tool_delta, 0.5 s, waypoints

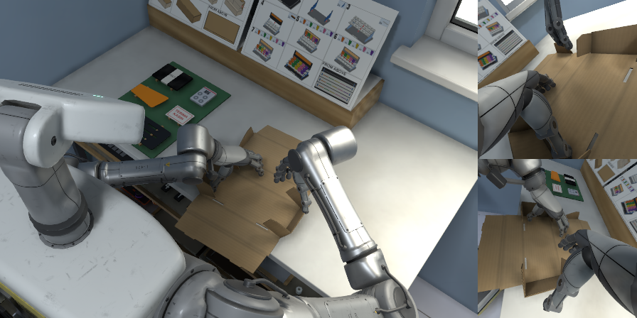R 145 971 687, -7 95 -31, -35 26 90, 104, tips 9 -13 130, 25 118 131, 7 120 131, -11 121 127. L 11 1063 793, 4 100 -5, -87 1 -49, 104, tips 8 20 127, 25 -123 128, 6 -124 128, -12 -124 125. Base. Camera 1854, 1 77 64, 100 -1 0

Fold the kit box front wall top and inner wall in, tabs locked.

R491503508482493460500t499502501i500498500m500497501r500497501 L500501502498500500500t500499501i500500500m500500501r500500501 B500500500
